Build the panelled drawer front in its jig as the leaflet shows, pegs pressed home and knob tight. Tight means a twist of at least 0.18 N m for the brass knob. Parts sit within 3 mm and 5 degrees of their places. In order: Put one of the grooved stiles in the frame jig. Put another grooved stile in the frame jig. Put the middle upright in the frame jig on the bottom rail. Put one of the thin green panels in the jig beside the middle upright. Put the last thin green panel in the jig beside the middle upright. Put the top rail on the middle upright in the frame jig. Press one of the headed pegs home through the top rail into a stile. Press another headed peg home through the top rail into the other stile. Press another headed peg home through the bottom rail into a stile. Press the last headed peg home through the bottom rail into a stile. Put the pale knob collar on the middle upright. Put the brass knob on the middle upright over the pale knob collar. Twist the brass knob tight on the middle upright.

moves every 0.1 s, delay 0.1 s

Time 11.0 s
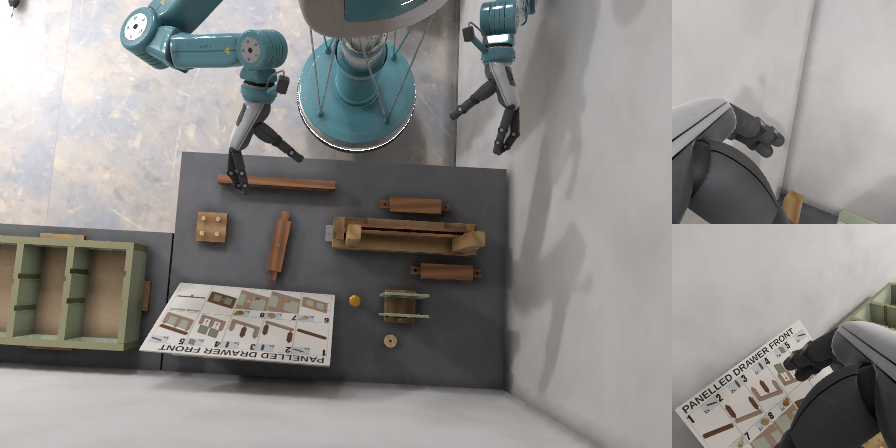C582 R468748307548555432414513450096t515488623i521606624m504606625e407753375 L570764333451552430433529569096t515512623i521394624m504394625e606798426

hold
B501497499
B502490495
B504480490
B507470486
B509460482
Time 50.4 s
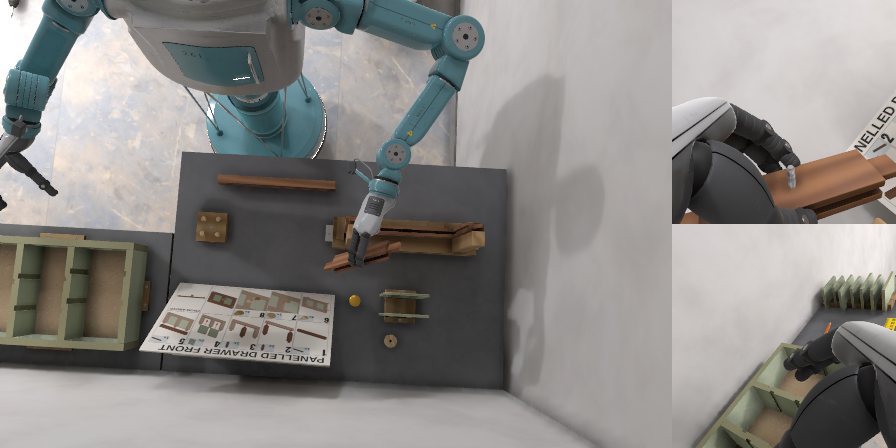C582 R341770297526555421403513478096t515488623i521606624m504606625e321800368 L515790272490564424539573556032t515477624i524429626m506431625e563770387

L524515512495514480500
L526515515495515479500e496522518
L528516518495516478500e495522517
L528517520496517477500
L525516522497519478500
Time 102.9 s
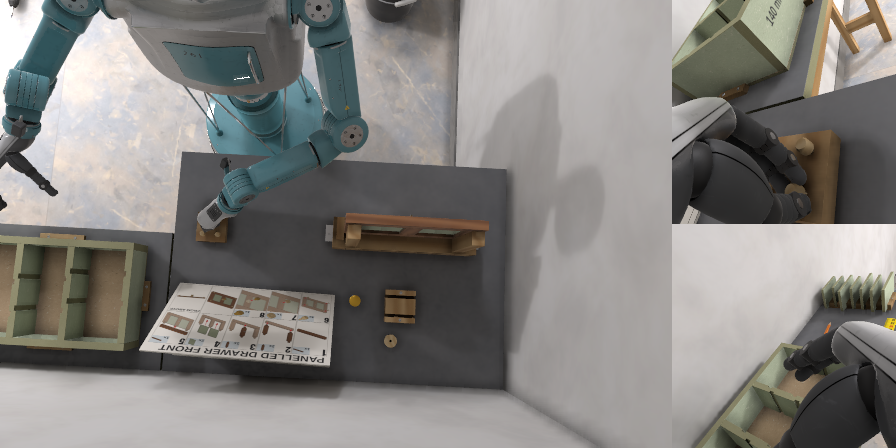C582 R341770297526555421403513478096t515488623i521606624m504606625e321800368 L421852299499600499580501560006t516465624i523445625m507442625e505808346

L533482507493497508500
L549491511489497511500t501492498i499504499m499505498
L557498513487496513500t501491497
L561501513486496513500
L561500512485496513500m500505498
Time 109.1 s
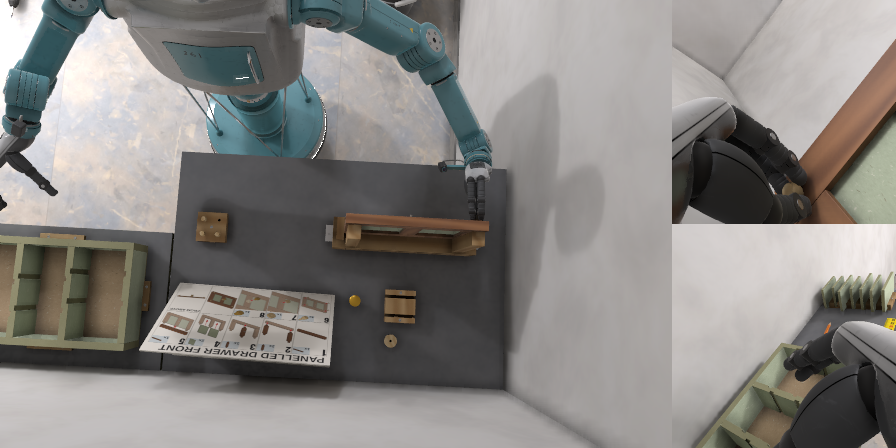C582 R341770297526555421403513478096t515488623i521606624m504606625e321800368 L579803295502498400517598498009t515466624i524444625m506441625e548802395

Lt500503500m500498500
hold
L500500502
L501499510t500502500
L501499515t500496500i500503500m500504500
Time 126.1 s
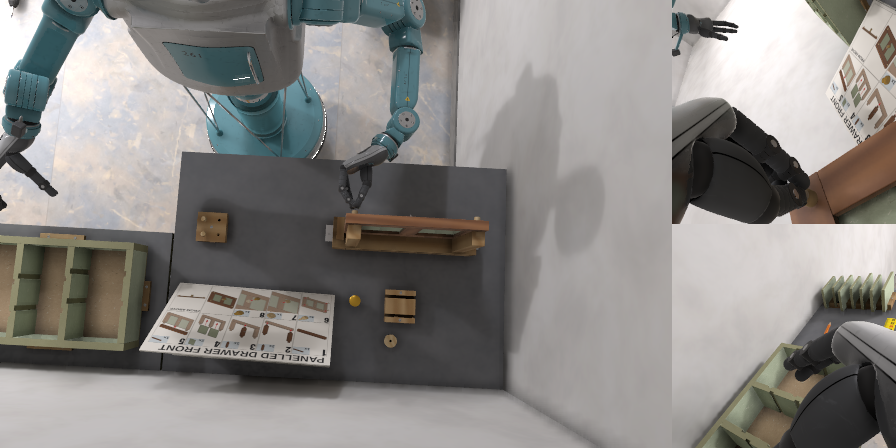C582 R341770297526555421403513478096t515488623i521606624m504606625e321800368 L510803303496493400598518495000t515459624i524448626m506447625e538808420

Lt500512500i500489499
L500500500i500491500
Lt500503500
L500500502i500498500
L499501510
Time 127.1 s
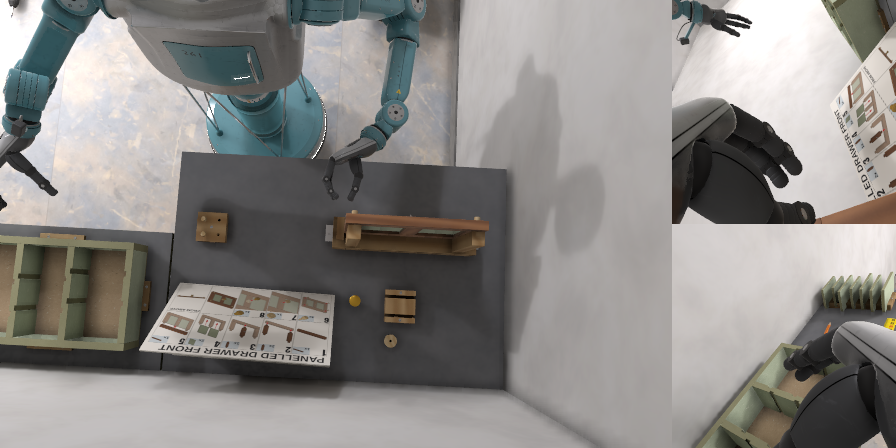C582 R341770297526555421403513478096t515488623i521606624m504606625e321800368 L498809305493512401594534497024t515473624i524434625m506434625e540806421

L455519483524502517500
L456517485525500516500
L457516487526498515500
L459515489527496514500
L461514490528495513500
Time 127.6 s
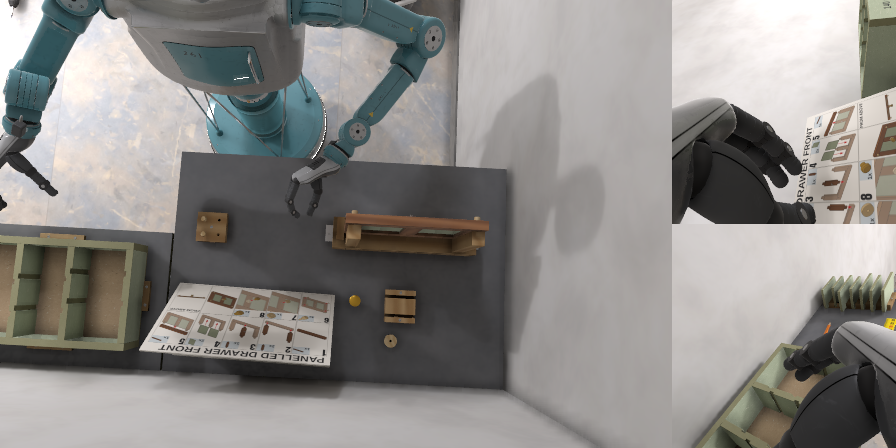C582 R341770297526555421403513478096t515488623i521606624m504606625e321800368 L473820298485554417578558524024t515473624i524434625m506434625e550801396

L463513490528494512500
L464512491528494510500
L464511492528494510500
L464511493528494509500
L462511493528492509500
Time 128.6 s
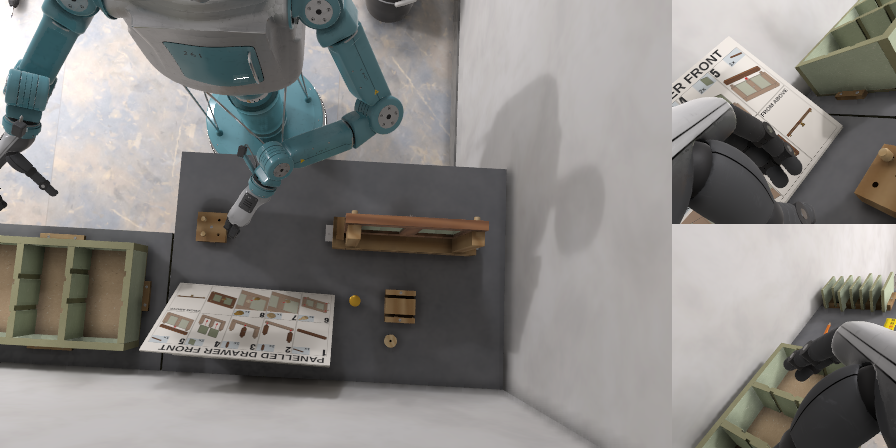C582 R341770297526555421403513478096t515488623i521606624m504606625e321800368 L434835294478596484540524589024t515473624i524434625m506434625e517811356

L458511506514475495500
L460511508510474491500e427505490
L463512509508474489500e429498493
L467516508506476489500e438493494
L473521507505480491500e453489493
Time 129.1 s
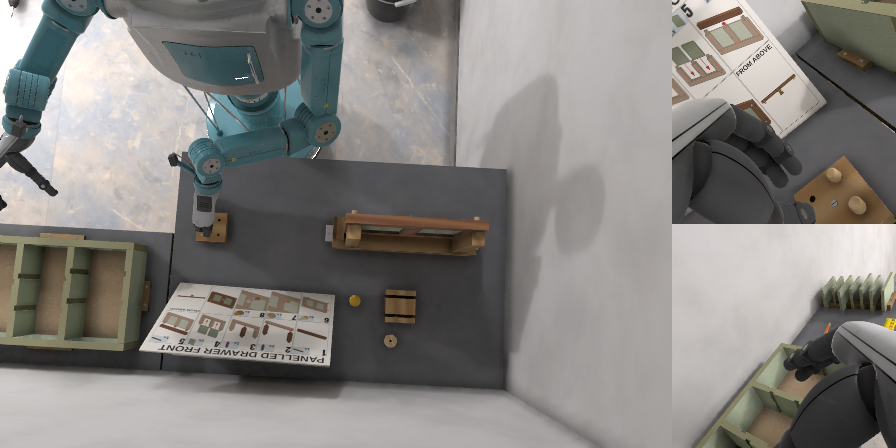C582 R341770297526555421403513478096t515488623i521606624m504606625e321800368 L412843299498600499494501600024t515473624i524434625m506434625e481813352

L485521504502489495500e477489493
L496519501501496499500e496494494
L501512500e503498497
L501504500500500500500
L500500500
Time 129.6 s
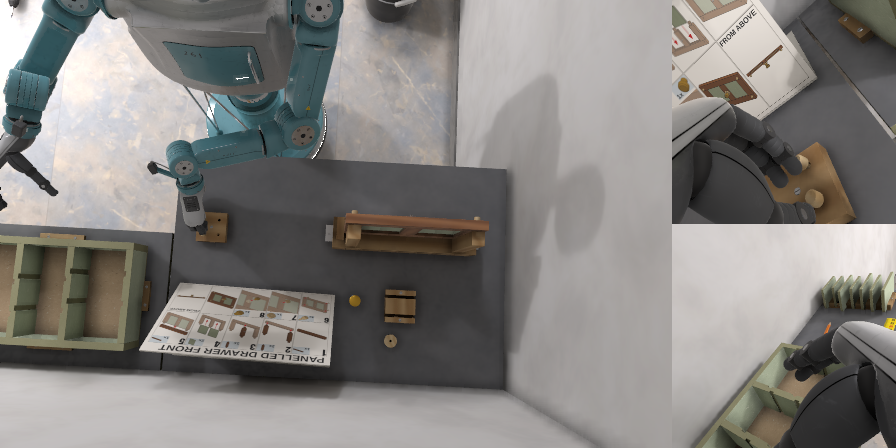C582 R341770297526555421403513478096t515488623i521606624m504606625e321800368 L410850299501600500487500599024t515473624i524434625m506434625e476810349

hold
L500502500
L500509499e503498497
L500515499500500501500e505496494
L500516499e506495493
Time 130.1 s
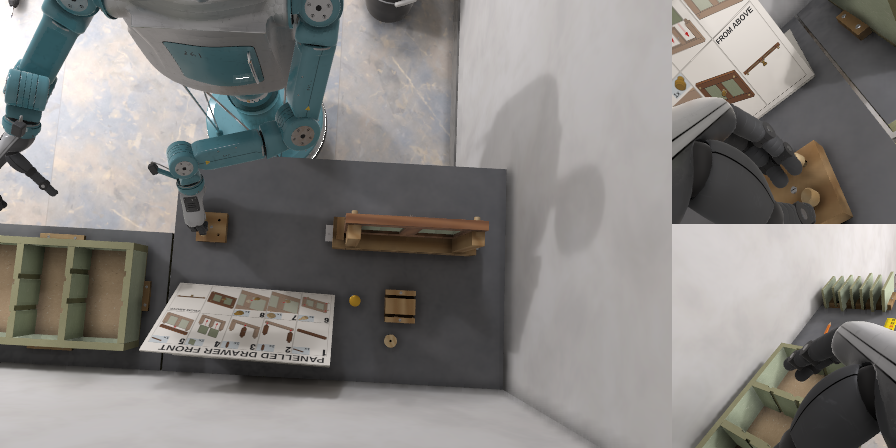C582 R341770297526555421403513478096t515488623i521606624m504606625e321800369 L410853299500600500487500599024t515473624i524434625m506434625e476809348

L500514500e504496494
L500508500e502497496
L500503500
hold
Lt500496500i500504500m500504500
Lt500494500i500505500m500505500
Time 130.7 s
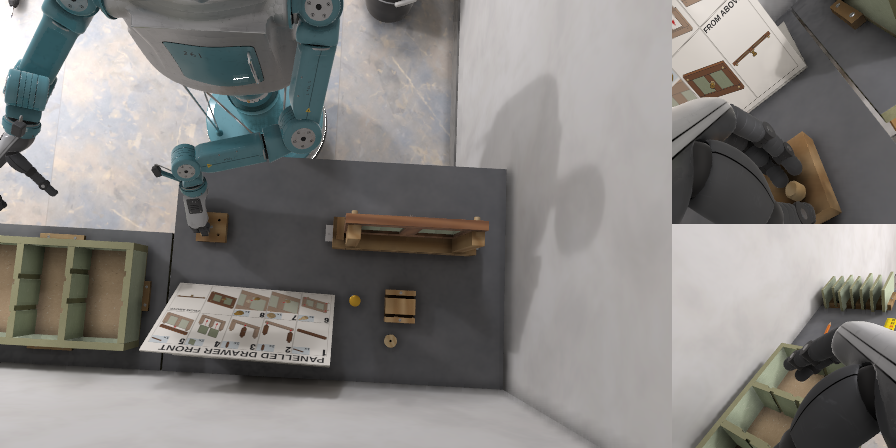C582 R341770297526555421403513478096t515488623i521606624m504606625e321800368 L410857299500600500487500599024t515473624i524434625m506434625e477808347

Li500505500m500505500
Lt500495500i500505500m500506500
Lt500496500i500505500m500506500
Lt500496500i500506500m500506500
Lt500501500i500506500m500503500
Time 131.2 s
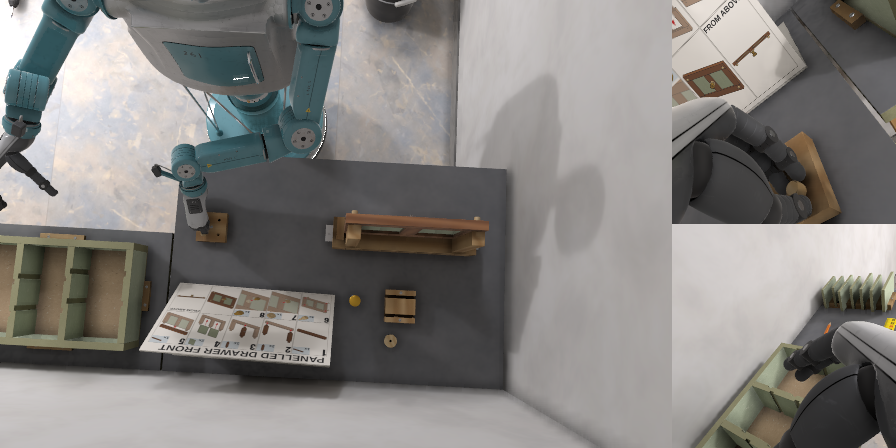C582 R341770297526555421403513478096t515488623i521606624m504606625e321800368 L410857299500600500487500599008t515466625i524442626m506442626e477808347

Lt500497499i499502499m500502499
Lt501492497i499502498m500502498
Lt501488496i499502498m500503497
Lt501491498m500503499
Lt501493499m500503499
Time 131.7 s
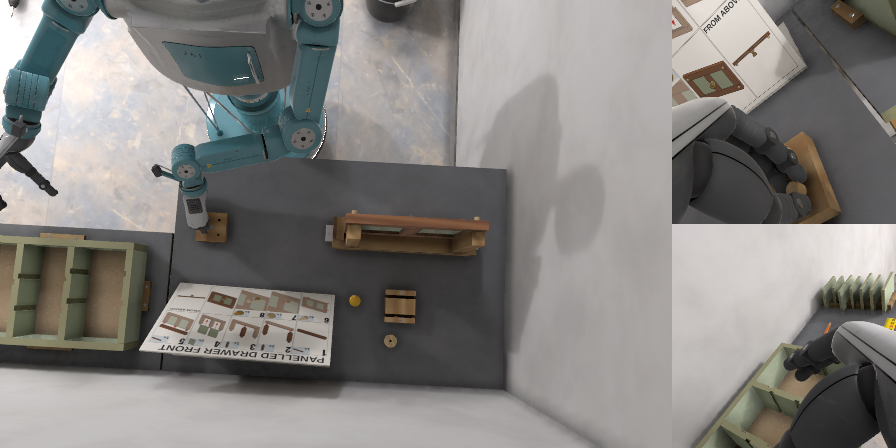C582 R341770297526555421403513478096t515488623i521606624m504606625e321800368 L410857299500600500487500599006t515464624i524442625m507443625e477808347

Li499504499m499504499
Lt501493498
hold
L500497500i499505498
L500488500e503493493
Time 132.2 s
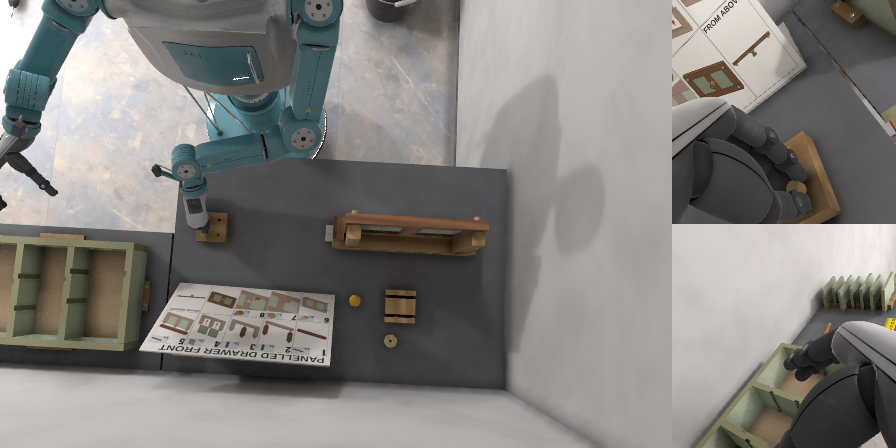C582 R341770297526555421403513478096t515488623i521606624m504606625e321800368 L410857299500600500487500599005t515464624i524442626m506444625e477808347

L504478500500500501500t500493497e508489487
L518473502503497505500e524494489
L533472505507494510500t501492497e541501496
L548474507509492515500t501491498i498505499m500504498e556506505
L557479508510490518500e565508515
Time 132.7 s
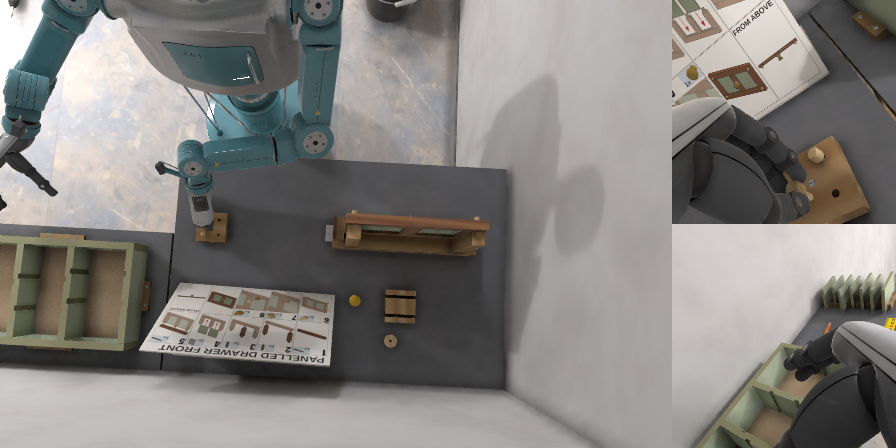C582 R341770297526555421403513478096t515488623i521606624m504606625e321800368 L419844301489599505482493598005t515464624i524443625m506444625e493807343

L562485509509488519500t501491497i499506498e568508524
L564488509506486519500e568505532
L564491509503484519500e565505543
L564493509501482518500e561501551
L564496508498480518500
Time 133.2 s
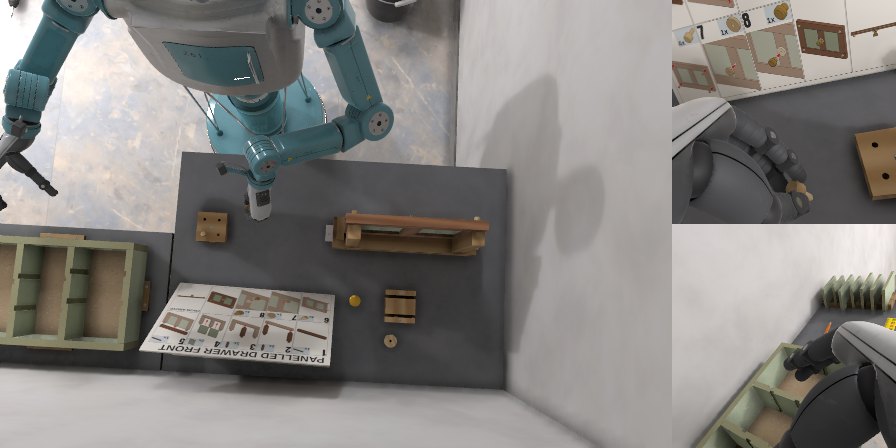C582 R341770297526555421403513478096t515488623i521606624m504606625e321800369 L450837305454588508465474590005t515464624i524443625m506444625e528809362

L564498508496479518500
L563500508495478517500
L562501508495477517500
L561502507494476517500
L559503507493476516500
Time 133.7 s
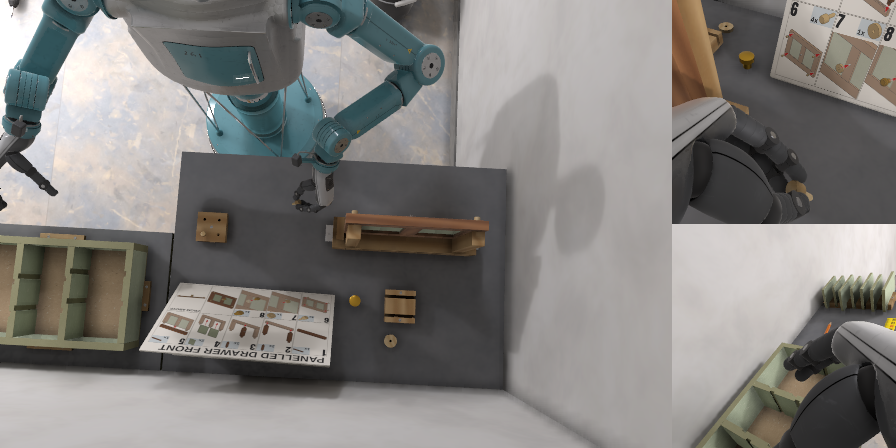C582 R341770297526555421403513477096t515488623i521606624m504606625e321800369 L486835308430566474440464572005t515464624i524443625m506444625e553796394

L559504507492476515500
L559504507492476515500
L560505507492475514500e488502552
L561507507492475513500
L561508506491476512500
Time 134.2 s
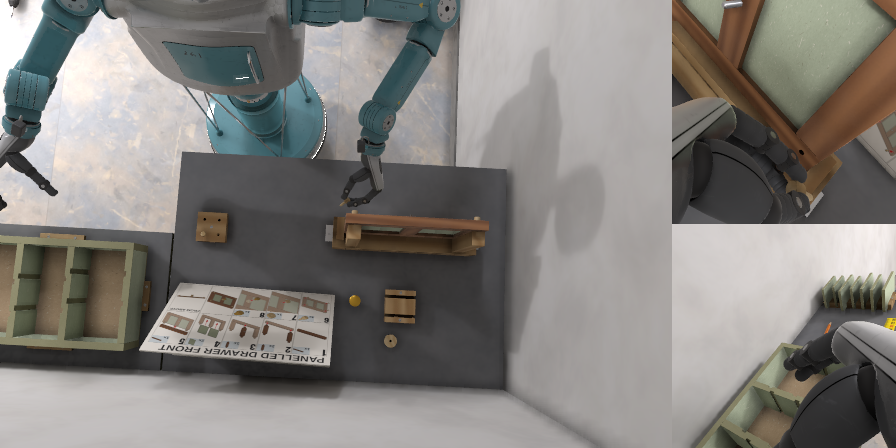C582 R341770297526555421403513478096t515488623i521606624m504606625e321800369 L514836310433543440426456550005t515464624i524443625m506444625e552792420

L561508505491477510500
L560509504491477508500
L558510503490477507500
L557510501489478504500e469530504
L557511500490479502500
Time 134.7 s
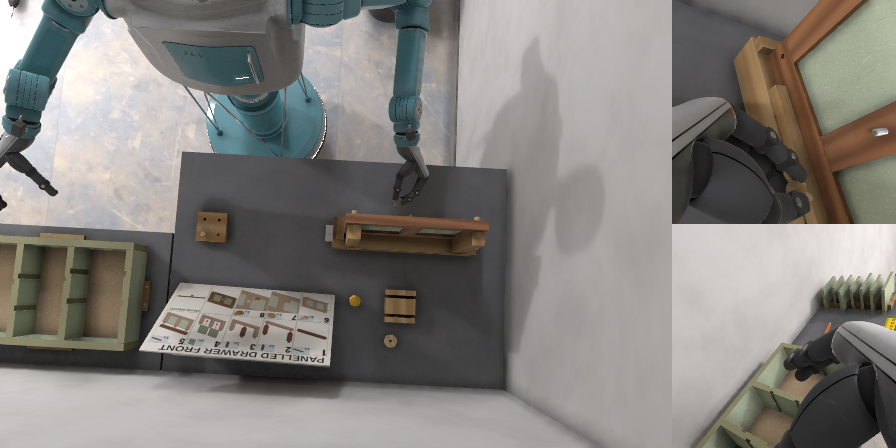C582 R341770297526555421403513478096t515488623i521606624m504606625e321800368 L546839311458521411418449527005t515464624i524443625m506444625e537803430

L557512497490479501500
L555512494490479501500
L549512489491481501500
L540510484492484501500
L522506479
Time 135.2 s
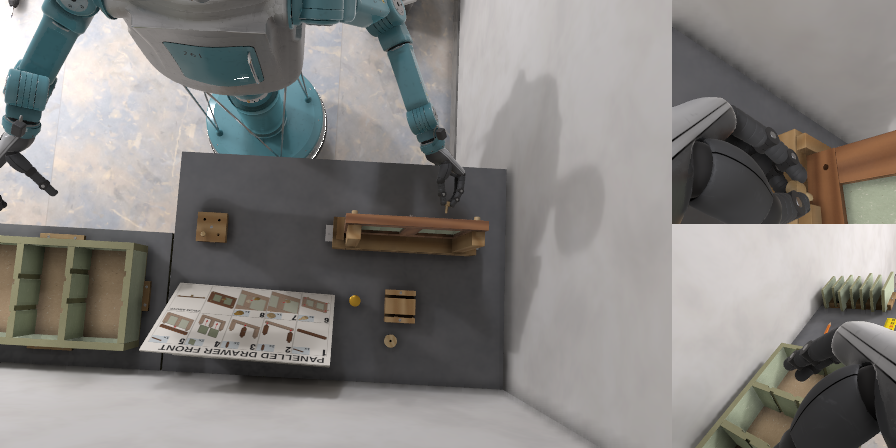C582 R341770297526555421403513478096t515488623i521606624m504606625e321800368 L576844308491503400413451506005t515464624i524443625m506444625e524818417

L506502479499496500500
L500500486
hold
hold
hold
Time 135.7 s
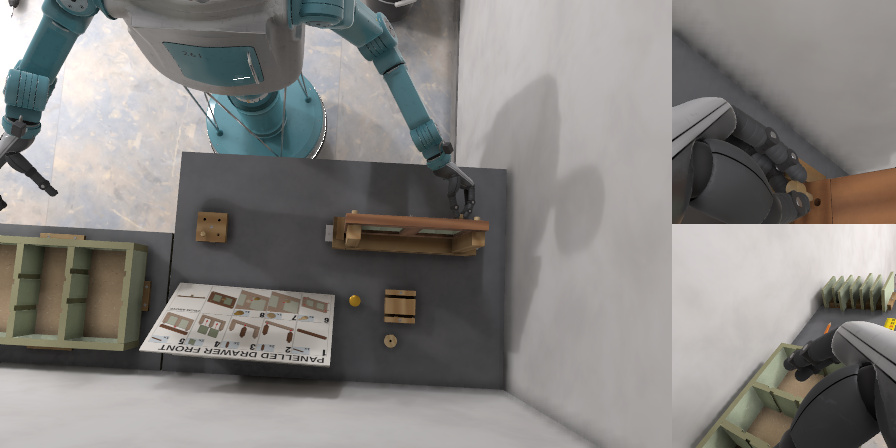C582 R341770297526555421403513478096t515488623i521606624m504606625e321800368 L580845302497501400413451502005t515464624i524443625m506444625e523821410

L499499499
L499500497499499501500
L499500495
L499501494499499501500
L499500494
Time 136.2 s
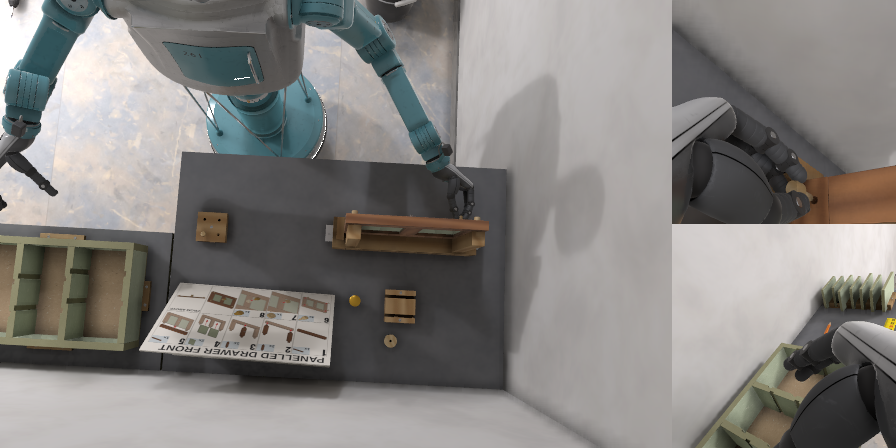C582 R341770297526555421403513478096t515488623i521606624m504606625e321800368 L580845300498499400414450502005t515464624i524443625m506444625e521822408

L500500495
L500500495
L500500495
L499500495i498506497
L499499494
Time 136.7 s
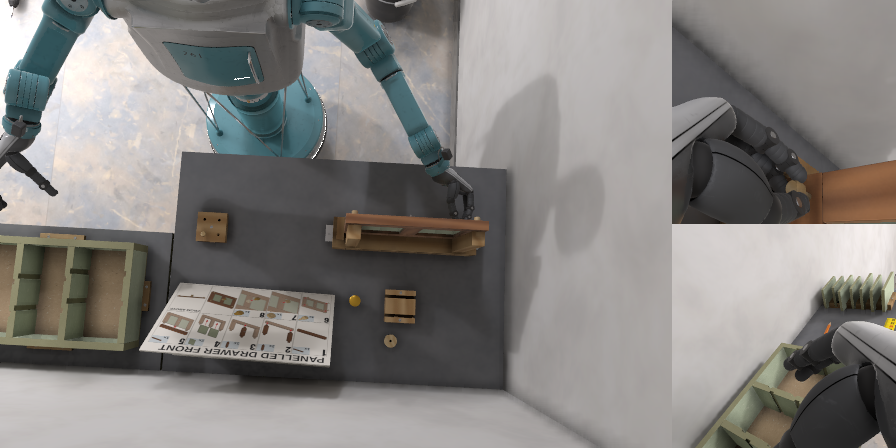C582 R341770297526555421403513478096t515488623i521606624m504606625e321800368 L580845297499499400414449501005t515464624i524443625m506445625e521822406

L499500494
L500500493
L499499492
L499500492
L499500493
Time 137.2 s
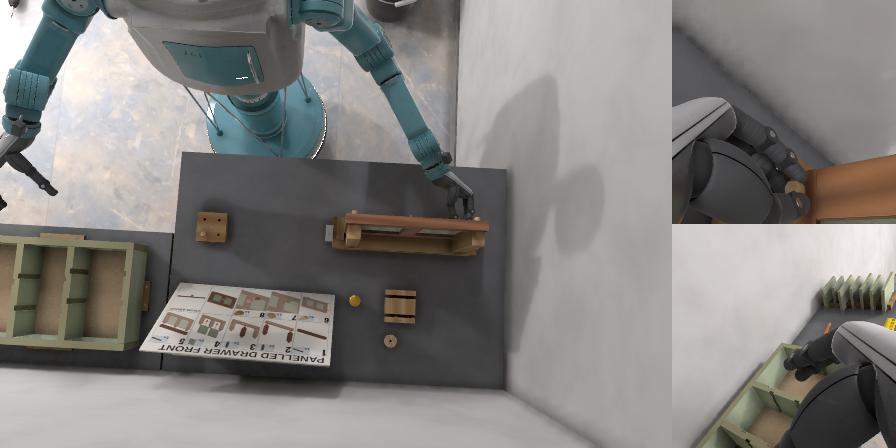C582 R341770297526555421403513478096t515488623i521606624m504606625e321800368 L580844295499499400414450501005t515464624i524443624m506445624e521823404

L500500500
Li499506499m500501500
hold
hold
hold
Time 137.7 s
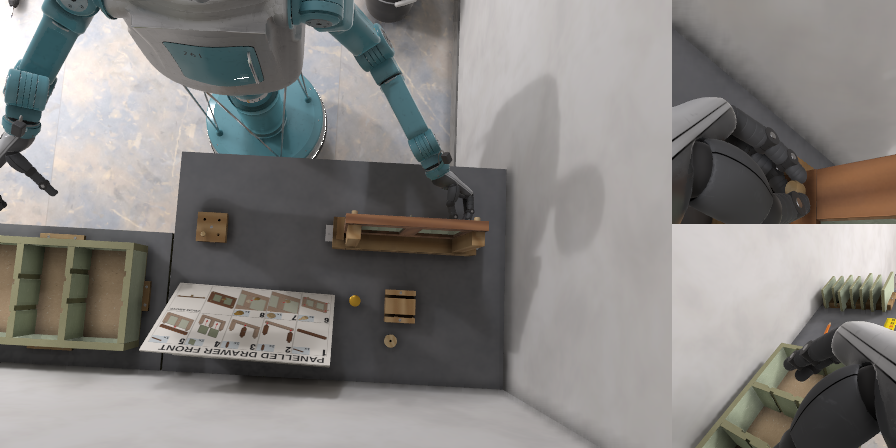C582 R341770297526555421403513478096t515488623i521606624m504606625e321800368 L580844296499499400414450501005t515464624i524443625m506445625e521823404

hold
Lt500495499i499503499
Lt500499500i500501500m500501500
Lt500501500i500499500m500499500
Lt500501500i500498500m500498500
Lt500502500i500498500m500497500
Lt500502500i500498500m500496501
Li500498500m500496501
Lt500500499m500495501
L500501499t500499500m500495501
Lm500494501
L501501502
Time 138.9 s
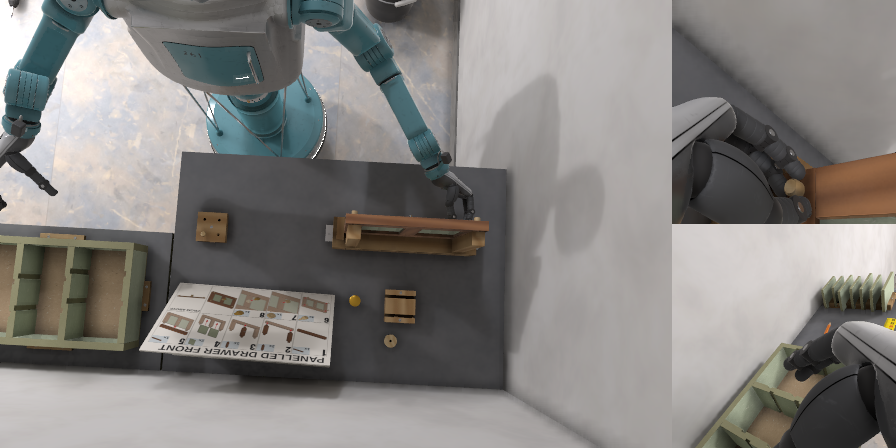C582 R341770297526555421403513478096t515488623i521606624m504606625e321800368 L579844296499499400414450501010t515467624i524439626m506443624e521823404

L503502509m500494502
L504503513t500496501i499506500m501496502
L503502511t500496500
L501500506t500495500i500507500
L500500502t500494500i500507500
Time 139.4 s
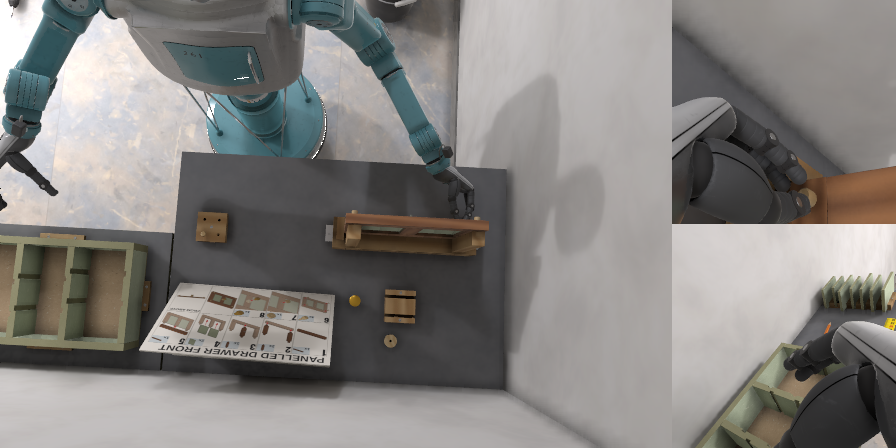C582 R341770297526555421403513478096t515488623i521606624m504606625e321800368 L580845300499499400414449502006t515463625i524445626m507438626e522822408

L500500499
L500500497t500498499i499503499m500502499
L500500496t501492497i499505498m499507498
L500500495t502481492i497510496m499512496
L499500494t503477490i497512495m499512495
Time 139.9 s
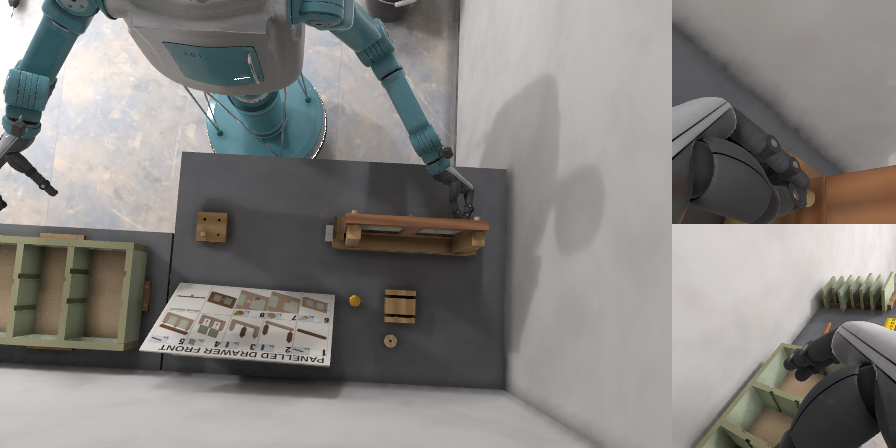C582 R341770297526555421403513478096t515488623i521606624m504606625e321800368 L580845299499499400414449502000t514456623i524450625m506445624e521822407

L499500492t503486495i498509497m500505498
L500501490t503492497i498505498m500501500
L500501489t502498499i498502499m500498500
L500500489
Lm500499501
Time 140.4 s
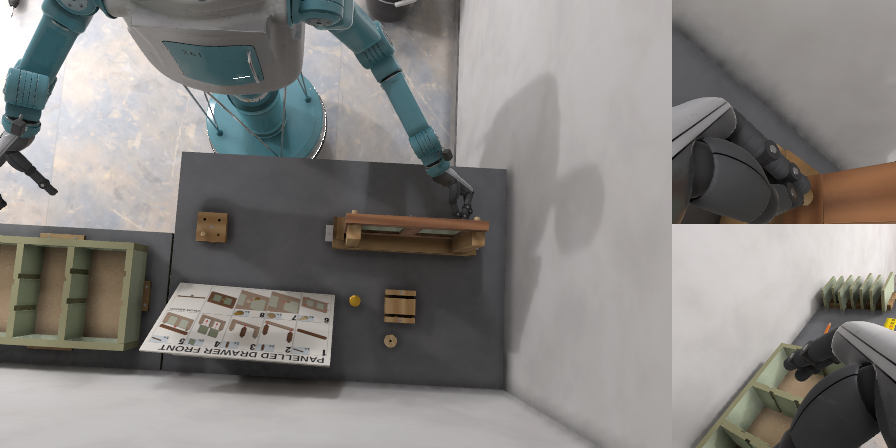C582 R341770297526555421403513478096t515488623i521606624m504606625e321800368 L580845297499499400414449502000t513457623i523453625m506445623e521822405

L500500496
L500500500
L500500505t503497499i500499500m500499500
L500500511t502503500i501493501m500496500
L500500512t502510501i502486501m500492501
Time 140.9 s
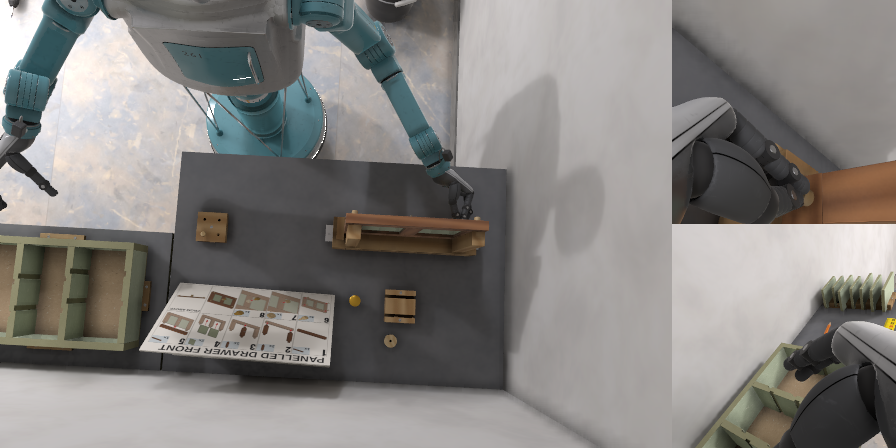C582 R341770297526555421403513478096t515488623i521606624m504606625e321800368 L580845299499499400414449502000t513459623i523451625m506443624e521822407

Lt502513501i502484501m500492501
Li501487500
hold
hold
L500500511i499500499
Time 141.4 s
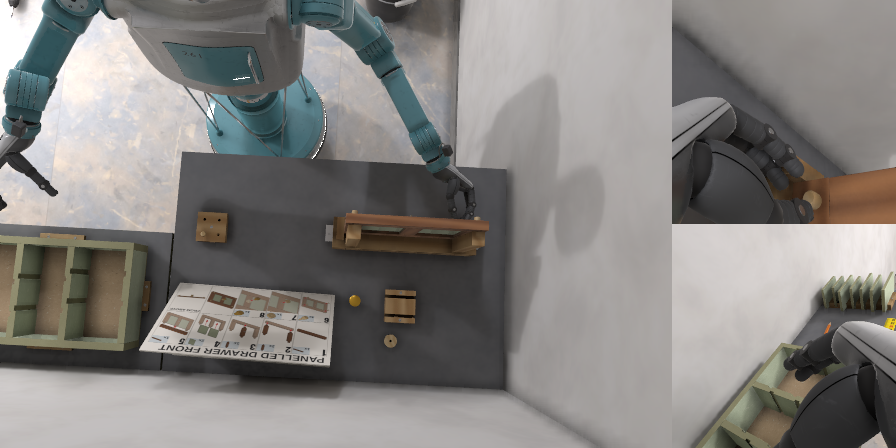C582 R341770297526555421403513478096t515488623i521606624m504606625e321800368 L580845301499499400414449502020t515471624i524436626m506436625e521822408

L498500521500502499500
L487500525502506498500
L475499525504511496500
L463501528505516494500
L457503531506518494500
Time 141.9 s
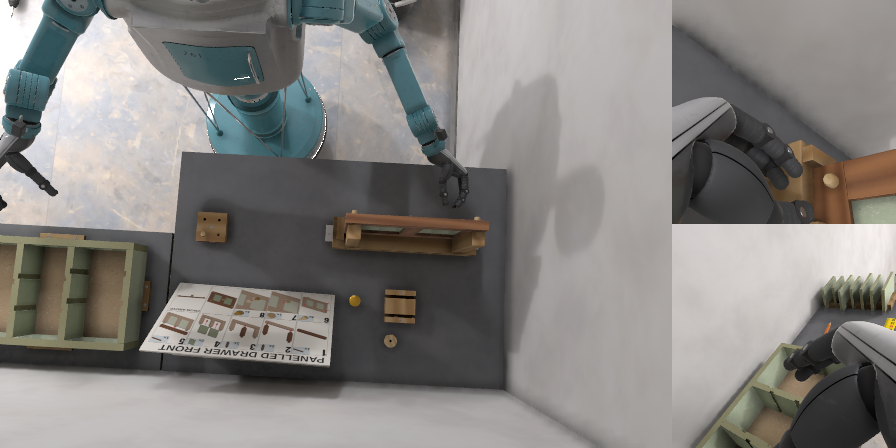C582 R341770297526555421403513478096t515488623i521606624m504606625e321800368 L570845313485505401412454512020t515471624i523436625m506436625e524816425

L455506533507519493500
L455510534507518493500
L456512535507518493500
L457514536507517493500
L457515536508517493500
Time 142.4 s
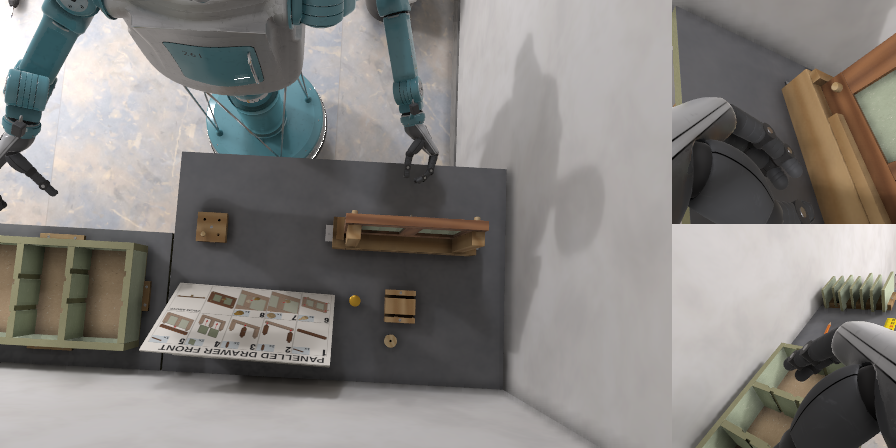C582 R341770297526555421403513478096t515488623i521606624m504606625e321800368 L544852333455523414414463535020t515471624i523436625m506436625e527801444

L458516536508516493500
L459518535507516493500
L459520535507516494500
L459522534507516494500
L460525532507516493500
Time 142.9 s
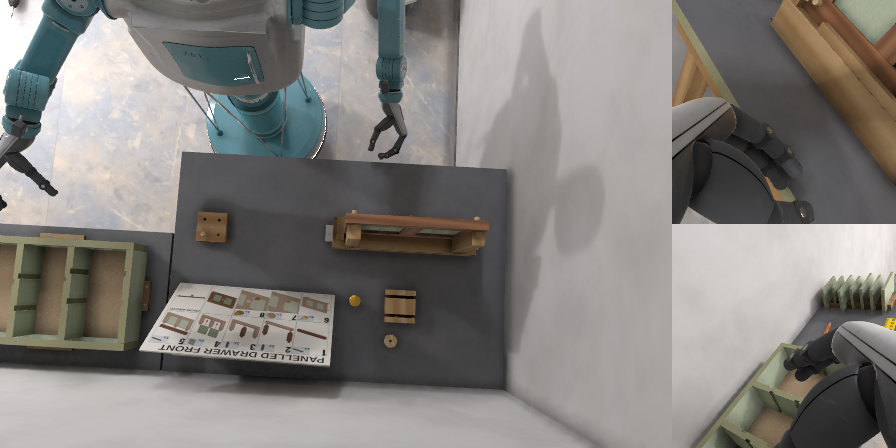C582 R341770297526555421403513478096t515488623i521606624m504606625e321800368 L521863353437540434423467554020t515471624i523436625m506436625e527791452

L462530530507515494500
L463534528507515494500e495505500
L466539524506514495500
L468543521506513495500
L471546518505513496500
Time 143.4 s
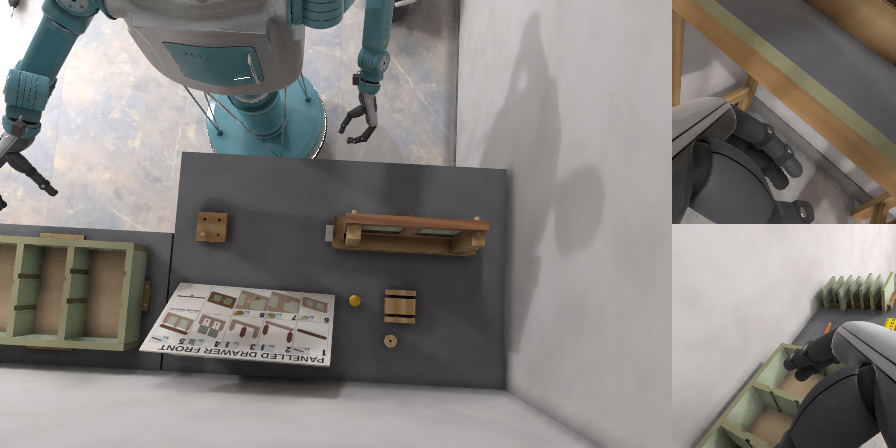C582 R341770297526555421403513478096t515488623i521606624m504606625e321800368 L504881366428552454433467567020t515471624i523436625m506436625e524795451

L474549515505512496500
L477547512505511496500
L480541511504510497500
L485530508503507498500
L490521505503505498500
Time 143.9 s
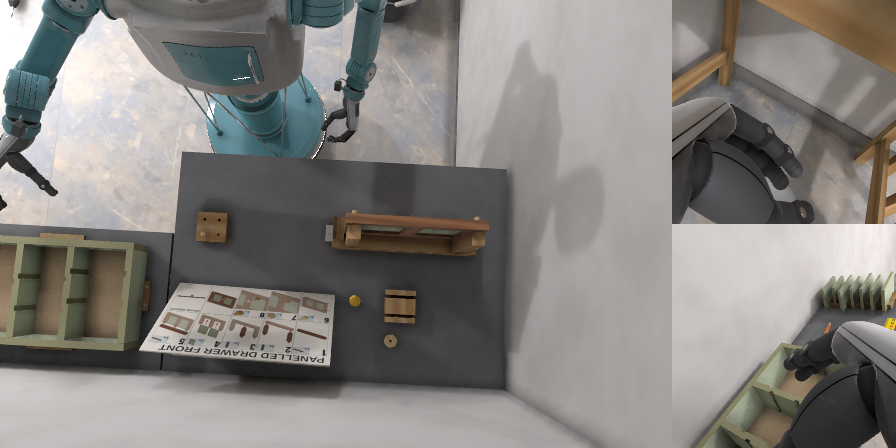C582 R341770297526555421403513478096t515488623i521606624m504606625e321800368 L491904373424559472445466576020t515471624i523436625m506436625e520807442

L495511503
hold
hold
hold
B500503502
B501511507
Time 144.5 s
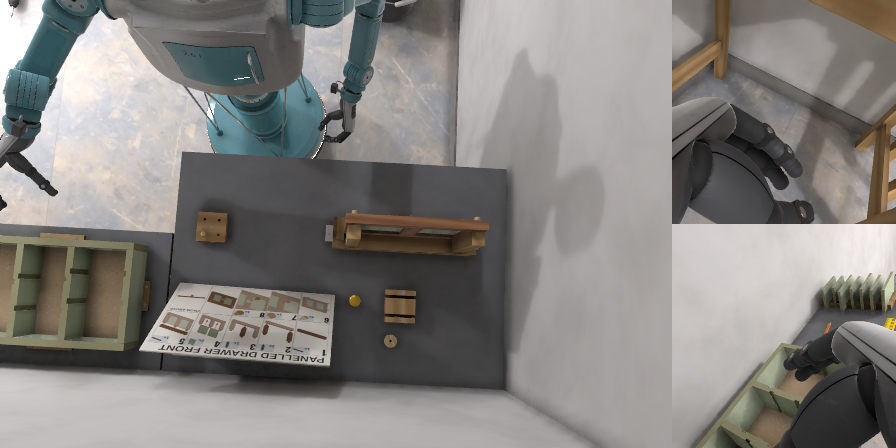C582 R341770297526555421403513478096t515488623i521606624m504606625e321800368 L491906373424560474446465577020t515471624i523436625m506436625e520809441

B503523514
B505535521
B506545527
B507553531
B507559535
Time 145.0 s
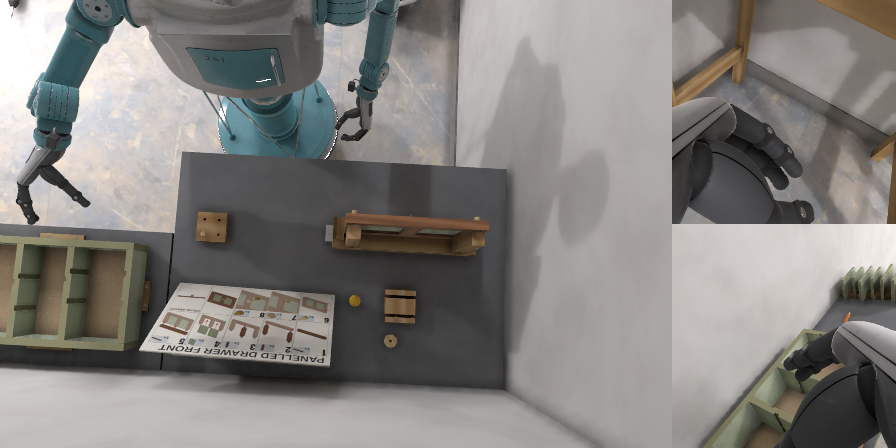C582 R366770288532555423405513471096t515488623i521606624m504606625e345800356 L510906375426560468441465573020t515471624i523436625m506436625e537809445

B507563538
B507564539
B507563538
B507559535
B506553532
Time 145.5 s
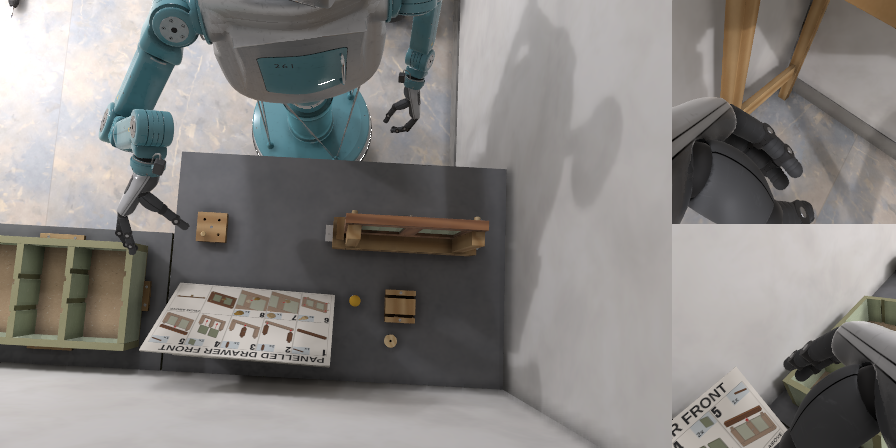C582 R424770276543555428411513457096t515488623i521606624m504606625e389800340 L553906384432560457430465563020t515471624i523436625m506436625e566809456

B505545527
B504535521
B503524515
B502512508
hold
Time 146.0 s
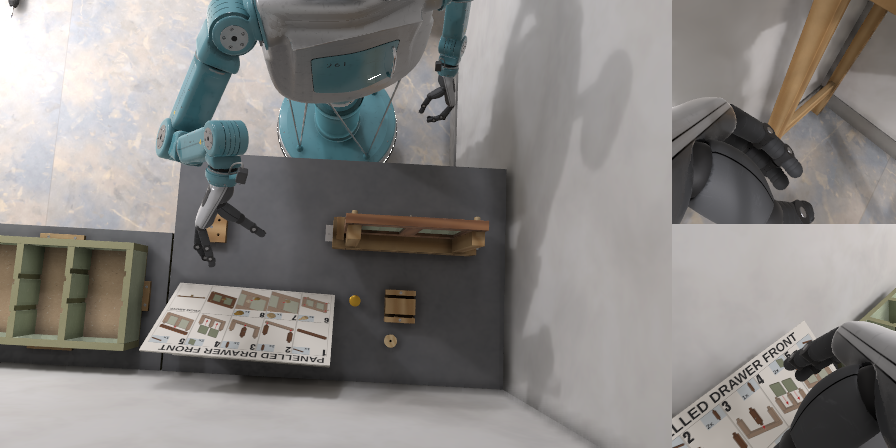C582 R452770273548555432414513450096t515488623i521606624m504606625e411800335 L572906390435560453426465557020t515471624i523436625m506436625e580809463

hold
hold
hold
hold
hold
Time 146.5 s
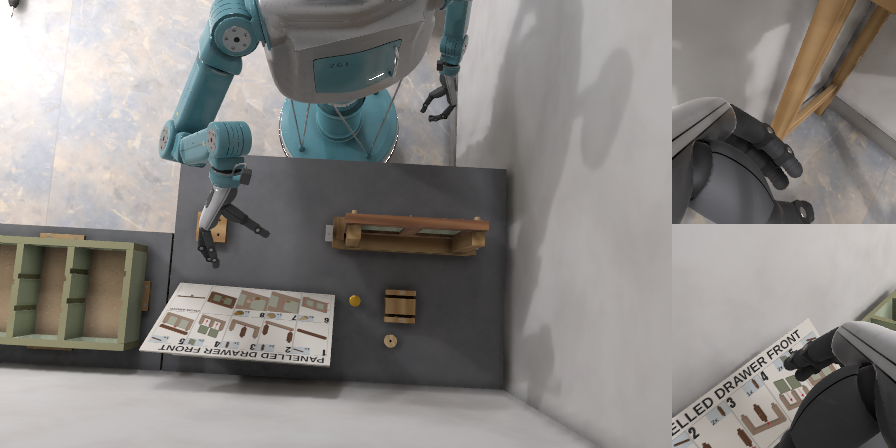C582 R451770273548555432414513450096t515488623i521606624m504606625e411800335 L572906390435560453426465557020t515471624i523436625m506436625e579809463

hold
hold
Ri501500500
Ri502500500m501500500
Ri502500500m502500500
Rm502500500
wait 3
R500501500i500498501
R497506499501496502500t500505501i500491501m500494500
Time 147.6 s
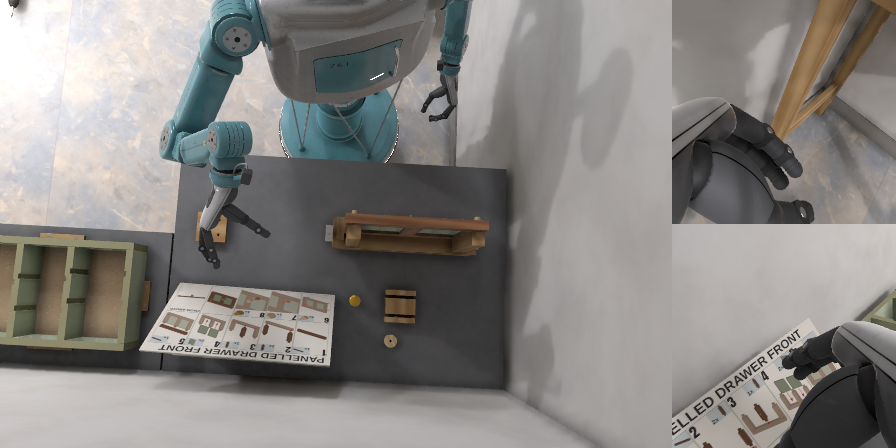C582 R451770273548555432414513450096t515488623i523605624m506606625e411800335 L572906390435560453426465557020t515471624i523436625m506436625e579809463

R494512497503492505500t500511501i500486501m500488500
R490520494505488509500t500512501i501488500m500488500
R488527492507484511500t500513500i501490500m500488500
R486532492509480513500t500512500i500489500m500488500
R484535493509478515500t500512500i500489500m500488500
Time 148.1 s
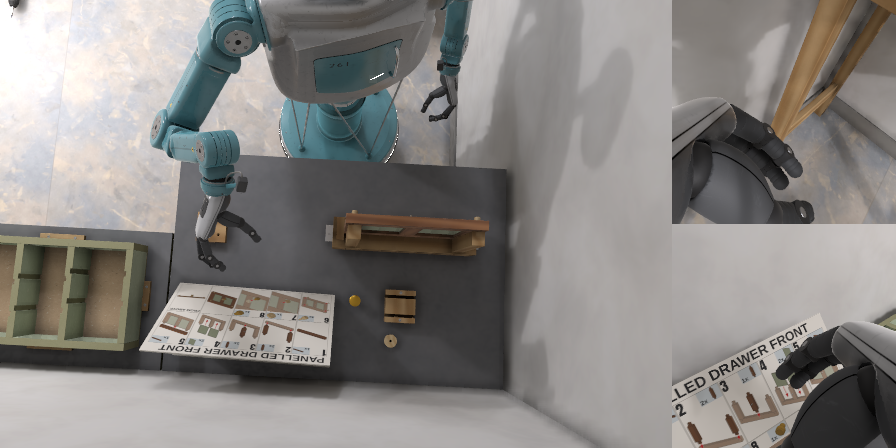C582 R446782271553570451427507431066t515505624i524586626m506588625e402801345 L572906390435560453426465557020t515471624i523436625m506436625e579809463

R483538495508477515500t500512500i500489500m500488500
R483539498507477515500t500511500i500488500m500488500
R482540501505477515500t500510500i500488500m500488500
R482540504504476515500t500509500i500494500m500489500
R481541508504476515500t500508500i500496500m500495500
